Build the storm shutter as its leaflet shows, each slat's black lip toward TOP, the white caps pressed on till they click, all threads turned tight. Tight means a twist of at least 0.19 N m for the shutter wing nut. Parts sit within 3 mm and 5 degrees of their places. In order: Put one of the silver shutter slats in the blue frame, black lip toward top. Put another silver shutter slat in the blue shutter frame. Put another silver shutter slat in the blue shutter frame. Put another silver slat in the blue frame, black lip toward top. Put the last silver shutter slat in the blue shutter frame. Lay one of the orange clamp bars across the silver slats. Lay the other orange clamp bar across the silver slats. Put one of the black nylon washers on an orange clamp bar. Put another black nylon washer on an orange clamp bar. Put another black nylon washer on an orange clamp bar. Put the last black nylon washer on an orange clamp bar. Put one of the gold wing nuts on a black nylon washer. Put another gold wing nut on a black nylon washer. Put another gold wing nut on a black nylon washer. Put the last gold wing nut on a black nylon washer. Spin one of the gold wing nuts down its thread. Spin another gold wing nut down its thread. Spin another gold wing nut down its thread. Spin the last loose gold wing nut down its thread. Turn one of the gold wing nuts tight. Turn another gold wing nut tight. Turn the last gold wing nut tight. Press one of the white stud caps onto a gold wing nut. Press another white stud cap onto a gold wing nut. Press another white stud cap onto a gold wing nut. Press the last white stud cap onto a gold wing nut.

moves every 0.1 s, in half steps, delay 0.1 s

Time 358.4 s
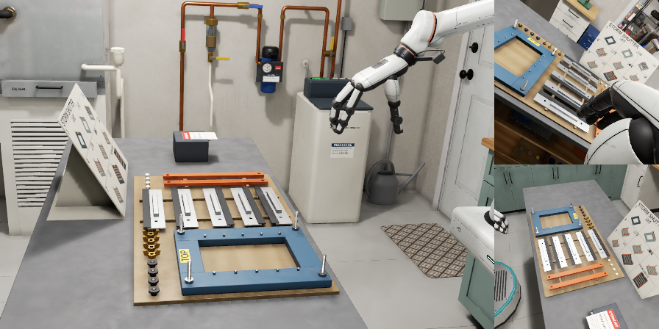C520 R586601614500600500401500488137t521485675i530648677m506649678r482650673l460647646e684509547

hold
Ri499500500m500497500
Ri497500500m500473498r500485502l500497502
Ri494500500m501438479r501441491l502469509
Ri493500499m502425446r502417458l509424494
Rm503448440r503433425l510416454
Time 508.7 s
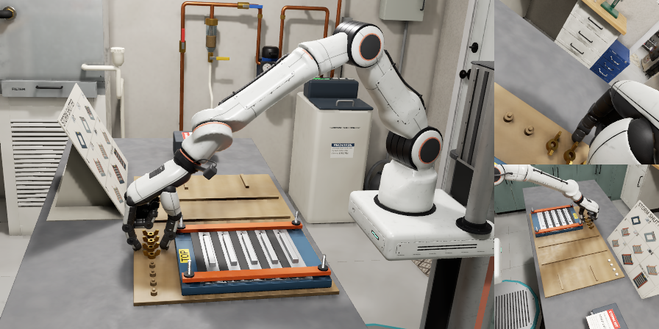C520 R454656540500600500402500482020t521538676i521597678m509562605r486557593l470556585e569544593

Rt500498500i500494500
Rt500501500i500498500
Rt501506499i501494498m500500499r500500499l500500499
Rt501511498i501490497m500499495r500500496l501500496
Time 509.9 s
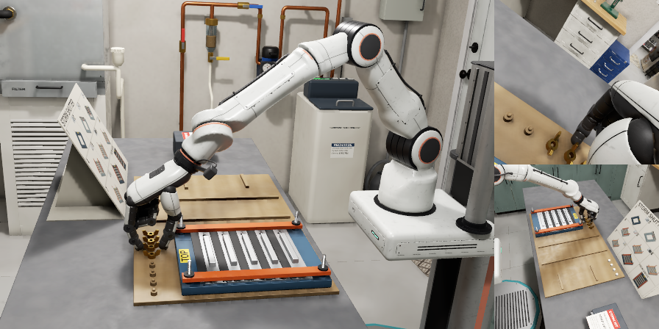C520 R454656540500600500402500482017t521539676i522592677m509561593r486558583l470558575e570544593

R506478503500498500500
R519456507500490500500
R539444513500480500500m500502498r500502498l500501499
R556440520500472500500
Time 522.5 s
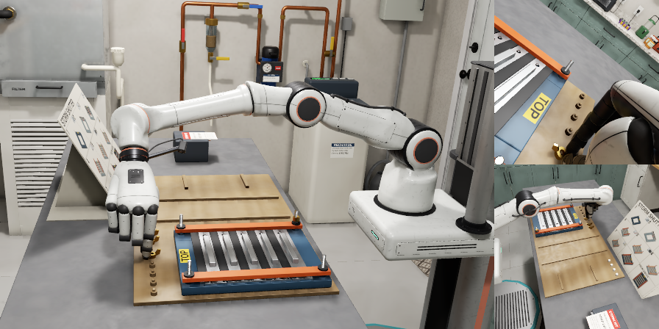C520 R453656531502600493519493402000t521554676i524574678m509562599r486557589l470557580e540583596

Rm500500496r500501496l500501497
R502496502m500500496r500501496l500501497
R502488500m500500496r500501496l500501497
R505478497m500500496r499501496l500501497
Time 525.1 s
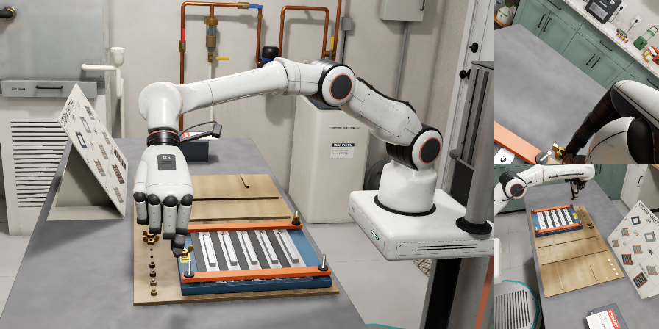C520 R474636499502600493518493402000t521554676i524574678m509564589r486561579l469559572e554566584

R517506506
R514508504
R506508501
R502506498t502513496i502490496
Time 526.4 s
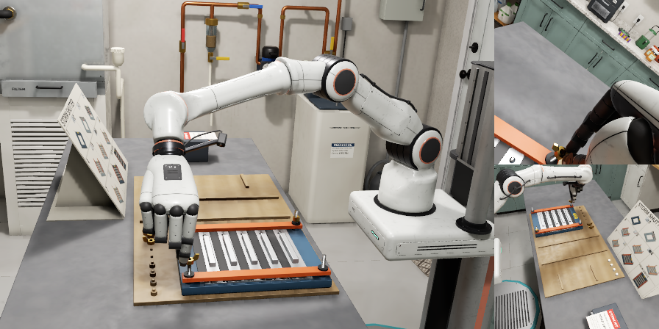C520 R476641499502600493518493402000t522555676i524574678m509564589r486561579l469559572e555564584

R502502502
R502506502
R502514502
R504518501
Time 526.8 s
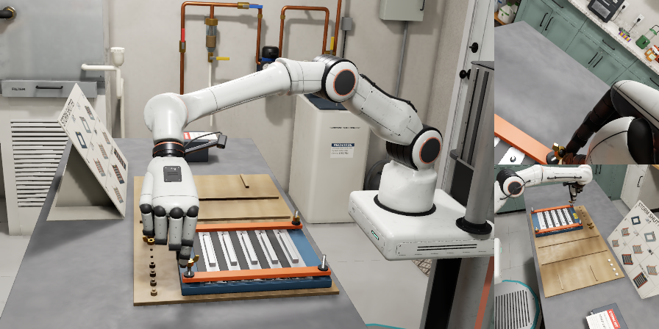C520 R476642499502600493518493402000t522555676i524574678m509564589r486561579l469559572e555564584

R504514501
R502506502
hold
hold
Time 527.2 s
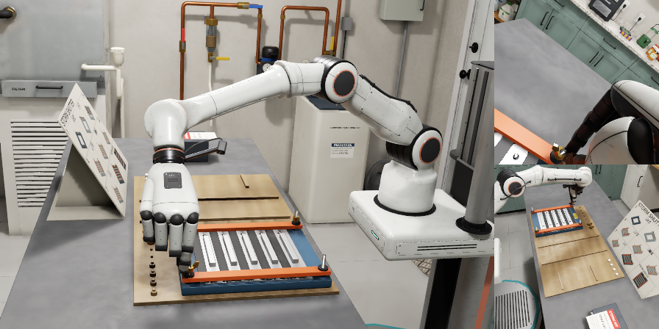C520 R477645499502600493518493402000t522555676i524574678m509564589r486561579l469559572e555564584

hold
Rt502509497i501492497
Rt500503499i500497499
Rt500499500i500501500
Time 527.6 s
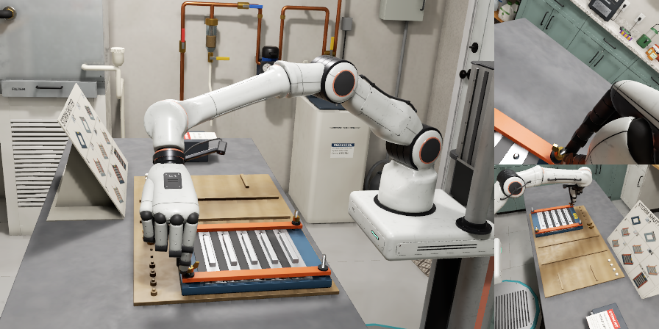C520 R477645499502600493518493402000t521554676i524575678m509564589r486561579l469559572e555564584

Rt500499500i500501500
Rt500498500i500502500
Rt500498500i500503500
R502498502t500495500i499508500m500499502r500499502l500499502
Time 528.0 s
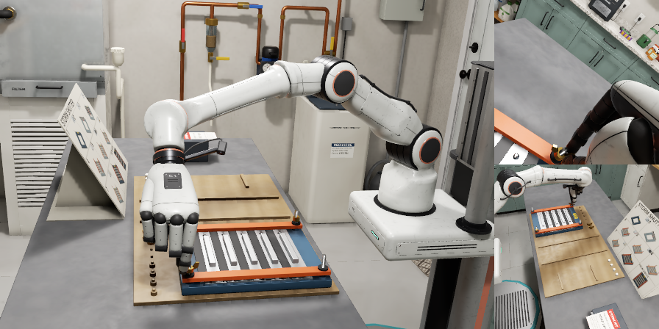C520 R477645498502600493518493402000t521552676i524576678m509564589r486561579l469559572e555564584

Rt500494500i498509500m500501505
Rt500497500m500499507r500497508l501497507
Rm500498511r500498506l501498504
R502496502l501498507
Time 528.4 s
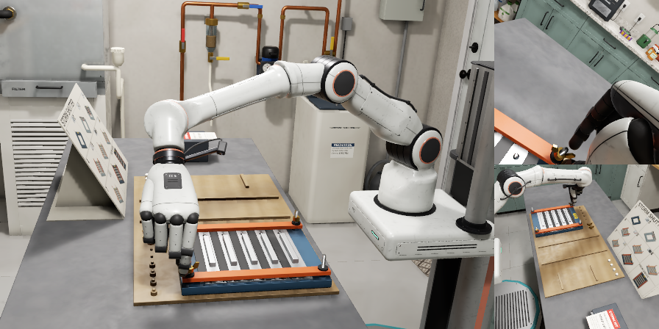C520 R477645498502600493518493402007t521547676i522586678m509563598r486558586l469556578e555564584

R502488502m500500503r500500503l501499506
R501480504t500503500i500498500m499500504r500499507l501499506
R496470514t500504499i500497499r500499505l501500502
R488464527t500502500i500498500r500500504l500500501
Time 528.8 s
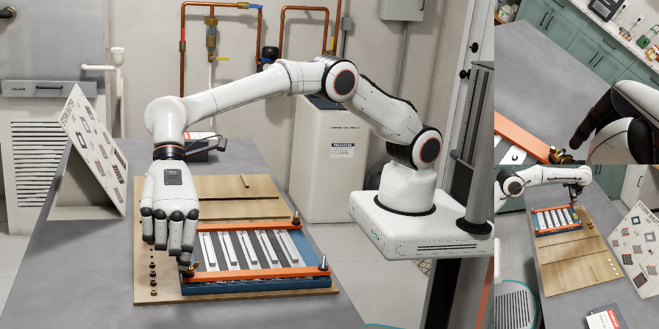C520 R476642499502600493518493402003t521549676i522584678m509562604r486557593l470555584e555564584

R475464549t500502499i500498499r500500501
R466474570t501506498i501494498m500500497r500501497l500501497
R458484585t501500500i500499500m501500500r499500500l501500500
R455490591t500502500i500498500m500500499r500500499l501500499
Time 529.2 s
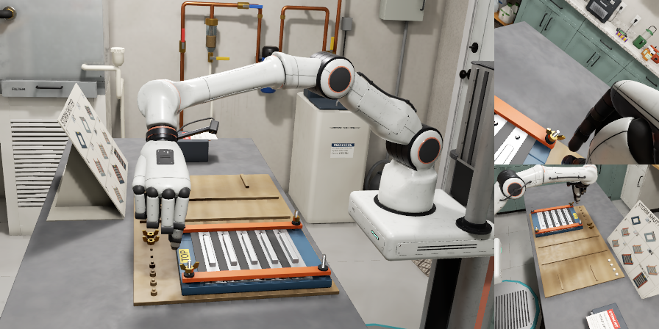C520 R469636513501600493518493402000t522553675i523580677m509562604r486557592l470556583e552563590

R455494591t500506499i501494499m500500495r500500496l501501497
R453498592t500508498i501492498m500500495r500500496l501501496
R455506593t499495502i499505502m500500503r500500503l500500502
R455514591m500499505r500500503l500499504
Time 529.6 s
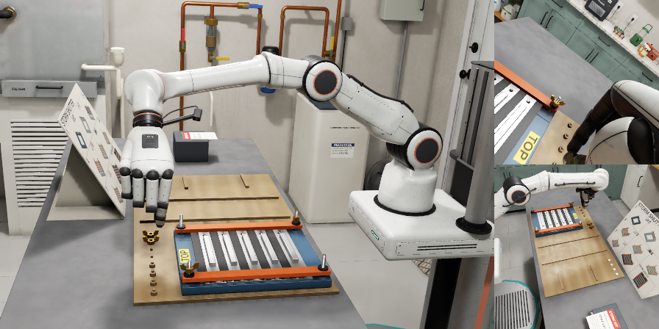C520 R458636533501600492518492402000t522556675i523577677m509562601r486557590l470556581e546568598

R455522589m500500503r500500503l500500503
R458528585m500500502r500500502l500500501
R464532572i500501500
R472532557m500500501r500500501
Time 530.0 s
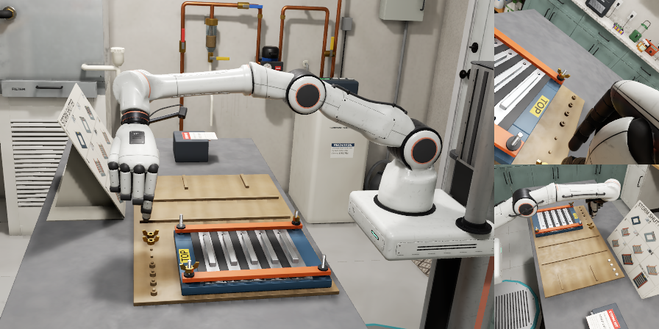C520 R449642551501600492518492402002t521550677i522583678m509562606r486557594l469556584e539580605

R485526534
R496516518
R501506504
hold
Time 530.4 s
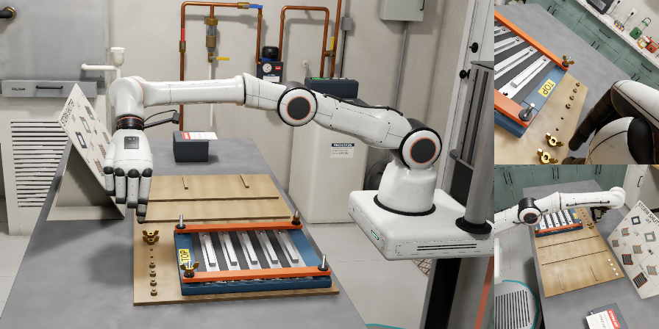C520 R446646556502600493518492402002t521550677i522583678m509562606r486557594l469556584e537586607

hold
hold
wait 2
R504498501
hold
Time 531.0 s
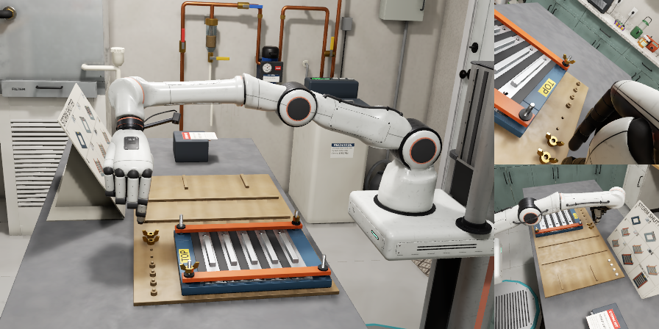C520 R446646555502600493518493402002t521550677i522583678m509562606r486557594l469556584e537586607

hold
hold
R506506501
R508512501500498500500
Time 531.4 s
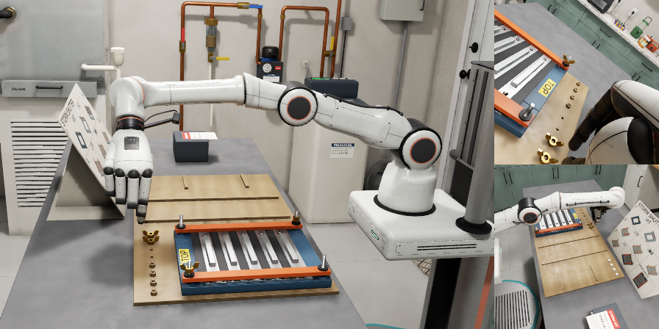C520 R446646555502600493518493402002t521550677i522583678m509562606r486557594l469556584e537586607

R510520503
R512526504
R510526501
R508524501
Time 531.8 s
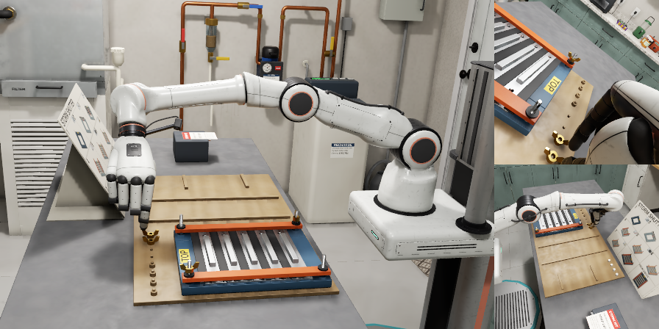C520 R448651556502600493519493402002t521550677i522583678m509562606r486557594l469556584e538582607

R504520503
R502516502
R502510502
R502506500
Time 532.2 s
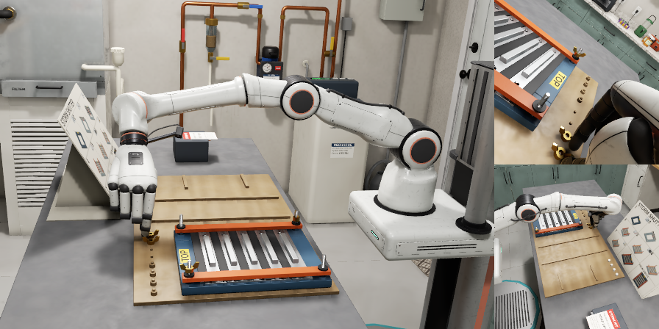C520 R448656556502600493519493402002t521550677i522583678m509562606r486557594l469556584e538582607

hold
hold
Rt500504500i500497500
Rt500506500i500495500
Rt500507500i500494500
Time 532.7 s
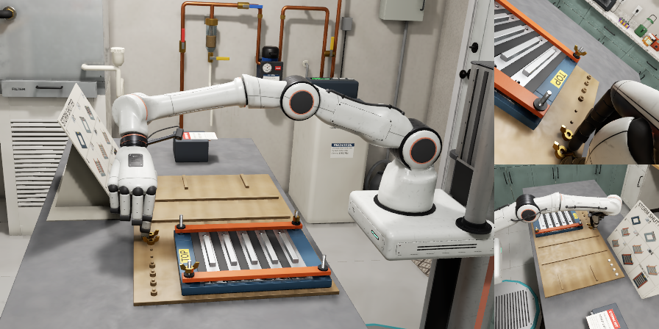C520 R448656556502600493518493402000t521551677i522582679m509562606r486557594l469556584e538582607

Rt500507500i501494500
Rt500503499i500498499
Rt501507497i501494497m500500498r500500498l501500499
Rt501511496i502489496m500499495r500500496l501501496
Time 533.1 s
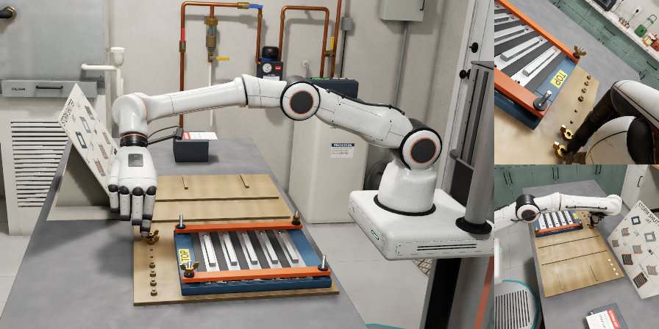C520 R448656556502600493519493402000t521556677i523578679m509562606r486557594l469556584e538582607

Rt501513496i502487496r500500496
Rt501512496m500500495r500500496l501501496
Rm500500495r500500496l501501497
R502492502m500500496r500500496l501501497
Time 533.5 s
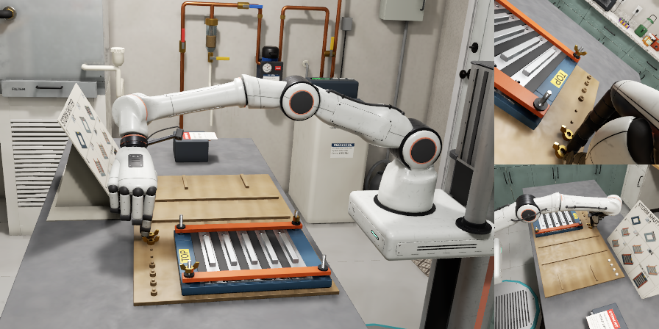C520 R448656556502600493519493402000t521557677i523577678m509561599r486557589l470557579e538582607

R504480501m500500496r500501496l500501497
R514460498m500500496r500501496l500500497
R527444496m500500496r499501496l500501497
R544432492t502513496m500501496r499501496l500501497
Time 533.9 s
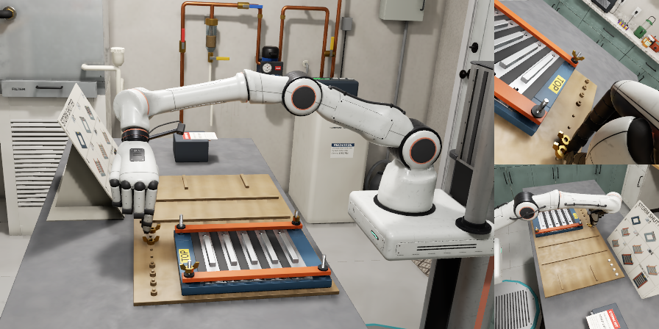C520 R451649555501600493518493402000t521557677i523576678m509561593r486558583l470558575e541575607

R556430490
R558438490500500500500m500501497r500502498l500501498
R547454492m500502498
R531474496
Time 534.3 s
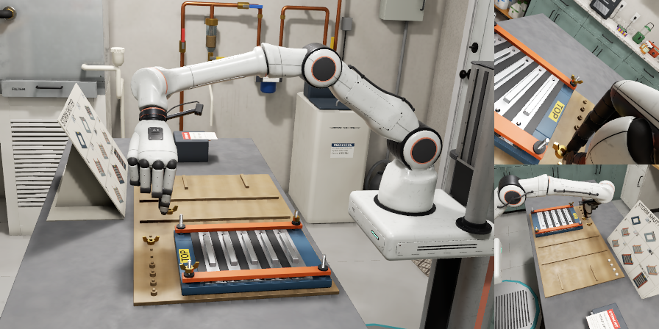C520 R462636553500600493518493402000t521557677i523576678m509563589r486560580l469560572e552558607

R516490498500500498500r499502499
R508498501
hold
hold
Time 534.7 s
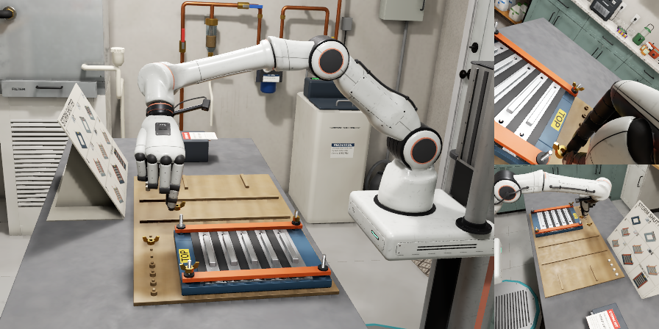C520 R464635552501600493518493402000t521557677i523576678m509564589r485561579l469560572e553556607

hold
R508504503
R515508506
R515508506
R509508505
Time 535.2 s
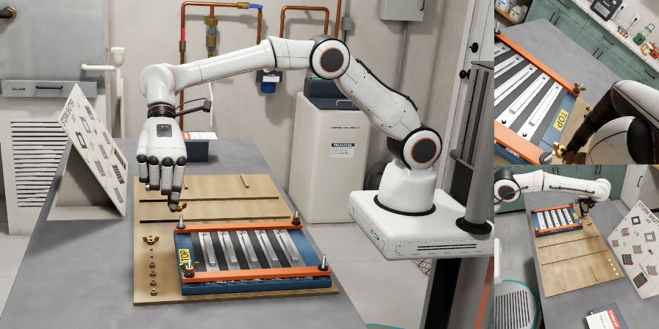C520 R466637553501600493518493402000t521557677i523576678m509564589r485561579l469560572e555554607

R506508501
R500506498
R501506496
R500508498
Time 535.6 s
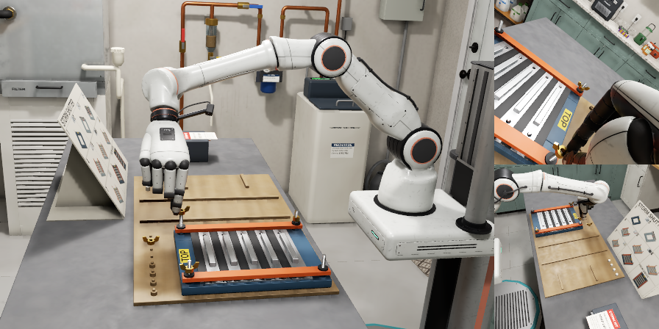C520 R466639553501600493518493402000t521557677i523576678m509564589r485561579l469560572e554554607

R502506500
R502504502
hold
hold
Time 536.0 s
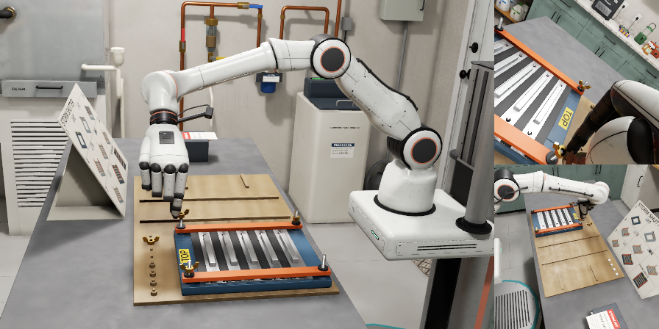C520 R466640552501600493518493402000t521557677i523576678m509564589r485561579l469560572e554555607

hold
R502500500
R502504500
R502508500
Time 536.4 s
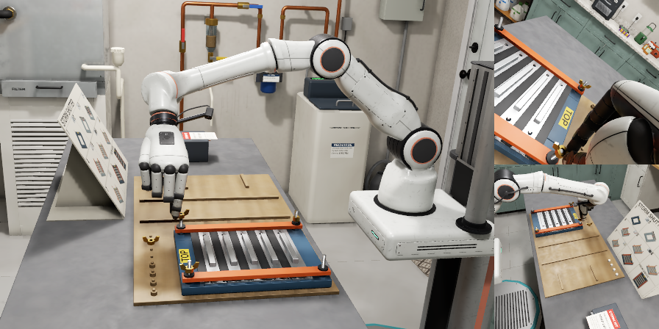C520 R466641552501600493518493402000t521557677i523576678m509564589r485561579l469560572e554555607

R502512502
R502514502
R502514500
R502508500
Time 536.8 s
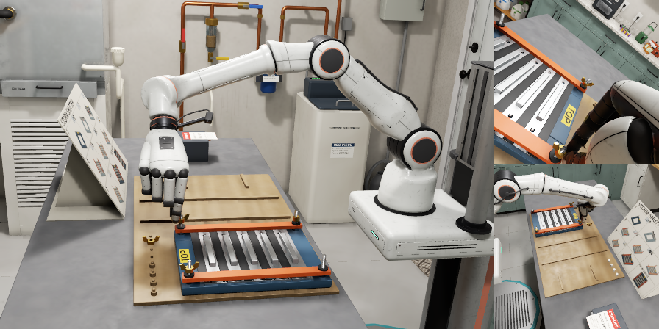C520 R466644552501600493518493402000t521557677i523576678m509564589r485561579l469560572e553556607

R502504500
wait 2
Rt501506498i501494498
Rt500501500i500499500
Rt500499500i500501500
Rt500499500i500502500
Rt500498500i500502500
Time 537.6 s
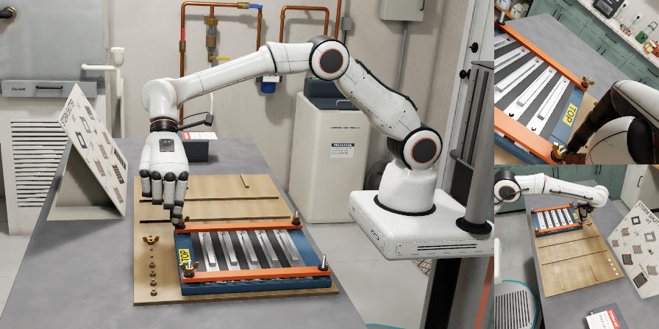C520 R466645552501600493518493402000t521555677i523577679m509564589r485561579l469560572e553556607

Rt500498500i499503500
Rt500492500i499508500m500497504r500498505l501498505
Rm500499505l500498504
Rt500496500m500499510r500497509l501497508
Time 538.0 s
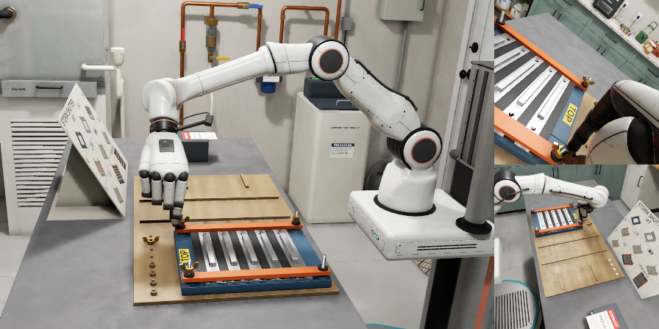C520 R466645552501600493518493402002t521549677i523583678m509562592r486560582l469558575e553556607

Rm500500507r500499506l500499505
Rm500500504r500500505l500501504
Rm499500503r500500503l501500502
R502494502m499500503r500500503l501500502
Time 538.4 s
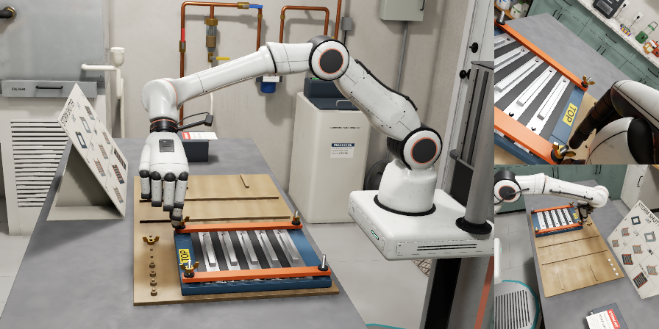C520 R466645552501600493518493402006t521547677i522586678m509562600r486558590l469557581e553556607

R502486502m500500503r500500503
R496476499m500500503r500499502l500499502
R486472496m500500503
R469480492l501499501
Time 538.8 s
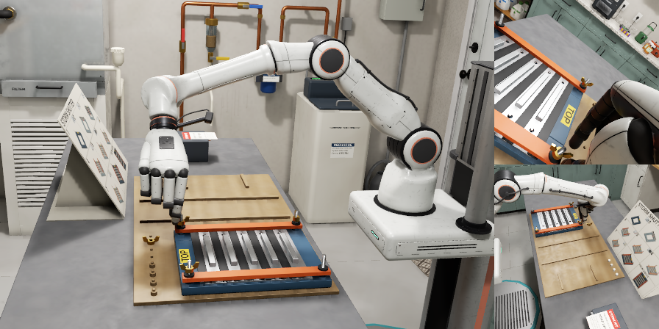C520 R466642552501600493518493402006t521547677i522586678m509562603r486558593l469557583e554556607

R447498487
R438512483500502500500l501500501
R443520486
R453520489
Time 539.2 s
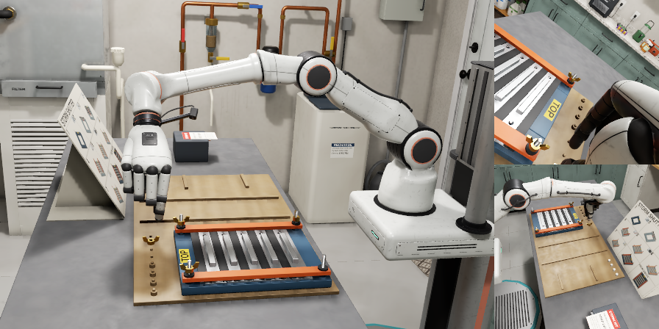C520 R455641549502600493518493402006t521547677i522586678m509562605r486557594l470556584e545568605

R469518492
R484514496
R494506499
hold
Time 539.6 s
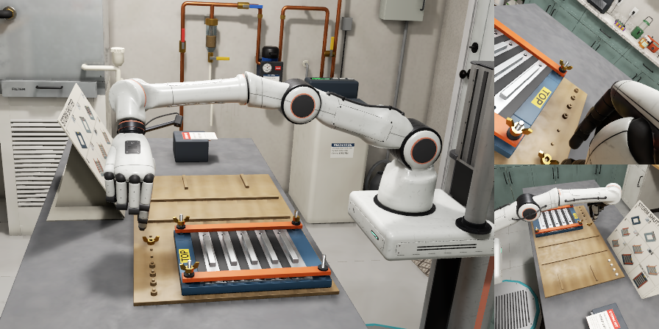C520 R448646547502600493518493402006t521547677i522586678m509562605r486557594l470556585e538584603

hold
hold
hold
R506504503
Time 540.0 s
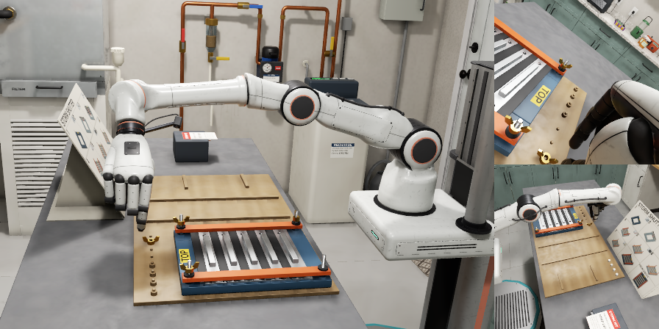C520 R448646547501600493517493402006t521547677i522586678m509562605r486557594l470556585e538584603

R508512503
R508520503500498500500
R510526503
R510528503
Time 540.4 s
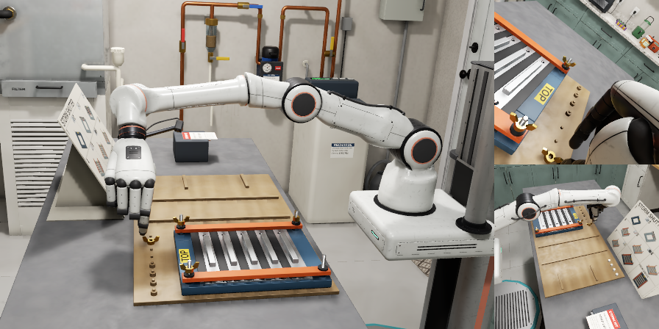C520 R449650547502600493518493402006t521547677i522586678m509562605r486557594l470556585e539582603

R508522503
R504518503
R502516500
R502510500
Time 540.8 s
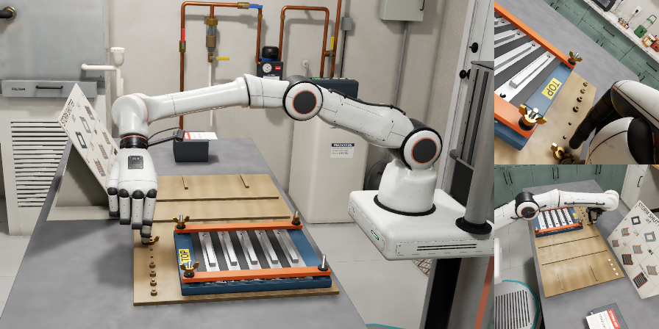C520 R450656548502600493518493402006t521547677i522586678m509562605r486557594l470556585e539581603

R502506502
hold
Rt500504500i500496500
Rt500506500i500494500
Rt500506500i501494500
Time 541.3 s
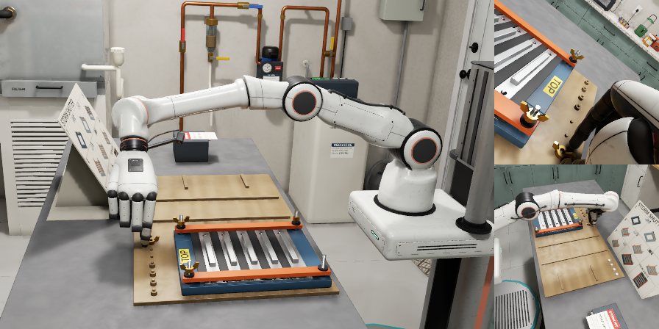C520 R450656548501600493518493402005t521548677i522585678m509562605r486557594l470556585e539581603

Rt500506500i501494500
Rt500506500i501494500
Rt500506499i501494499
Rt500506498l500500499
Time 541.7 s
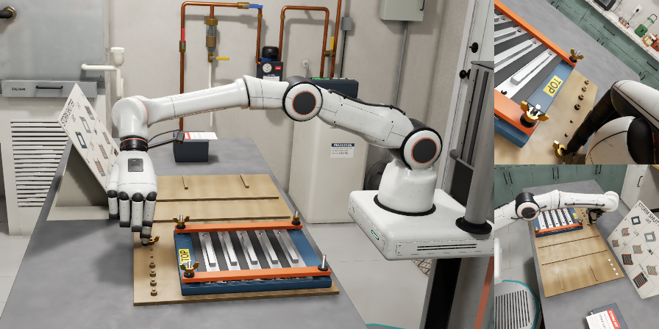C520 R450656548501600493518493402000t522555678i523578679m509562605r486557594l470556585e539581604

Rt501510496i501491496m500500496r500501496l500500496
Rt501514495i502487495r500500496l501500496
Rm500500495r500500496l501501496
Rm500500496r500500496l501501496
